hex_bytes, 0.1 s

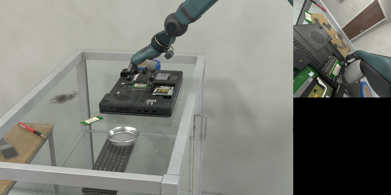R -22 538 1401, 3 98 19, -97 -1 23, 21, tips 19 26 126, 21 88 125, 5 35 76. Camera 584, -1 39 92, 100 2 0

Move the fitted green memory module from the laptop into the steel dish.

7FC8007EF800800800F01800800800800800800800800800
